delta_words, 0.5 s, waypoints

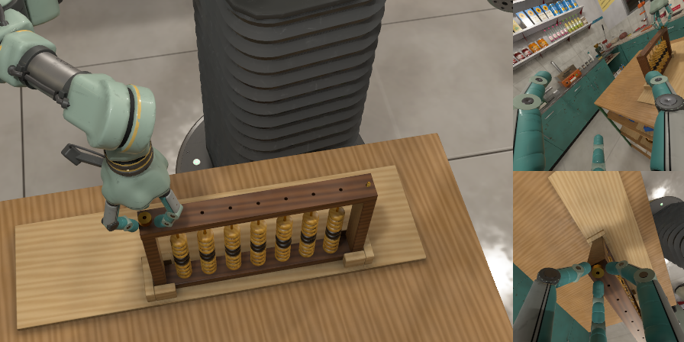R -158 951 521, 0 100 0, 75 0 66, 27, tips 0 -22 146, 18 11 146, -19 11 147. L 509 873 779, -49 7 -87, -87 4 49, 142, tips 0 82 147, 71 -41 147, -71 -41 147. Camera 2013, 0 85 53, 100 0 0

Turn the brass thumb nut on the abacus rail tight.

R right 0 ccw 67 open 1t500501500i500500500m500500500 L right 0
